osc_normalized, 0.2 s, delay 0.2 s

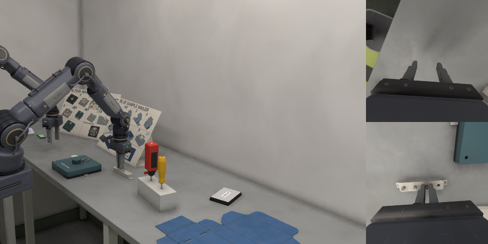R 532 -313 38, 0 0 -100, 23 97 0, 8. L 529 154 77, 0 0 -100, 96 27 0, 50. Base. Camera -678 -1422 651, 82 52 -24, 55 -84 4

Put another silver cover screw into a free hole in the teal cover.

[0.003, 0.002, 0.075, 0.000, 0.000, 0.000, 0.90, 0.000, 0.000, 0.000, 0.000, 0.000, 0.000, 0.08, 0.000, 0.000, 0.000]
